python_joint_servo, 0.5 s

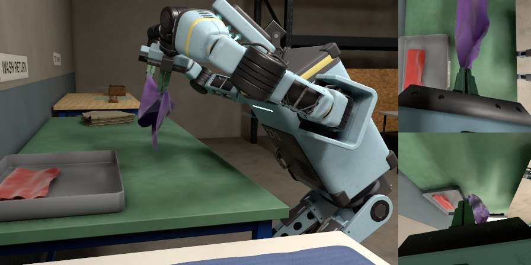R joints 137 62 -61 90 112 -101 -50, 523 -338 295, 25 46 -86, -97 8 -24, 2. L joints 143 32 -74 93 -69 86 -35, 526 67 276, 14 -46 -88, -96 16 -24, 3. Torso joints 287. Base. Camera 681 1213 339, -22 -96 -17, -97 23 1
right.servo_j([2.386, 1.075, -1.065, 1.566, 1.958, -1.768, -0.868])
right.gripper.move(0.002)
left.servo_j([2.494, 0.560, -1.288, 1.617, -1.198, 1.502, -0.619])
left.gripper.move(0.003)
torso.move(0.287)
base.move(0.000, 0.000, 0.000)

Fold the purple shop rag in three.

right.servo_j([2.364, 1.062, -1.046, 1.526, 1.987, -1.766, -0.968])
left.servo_j([2.505, 0.639, -1.258, 1.689, -1.210, 1.441, -0.477])
left.gripper.move(0.002)
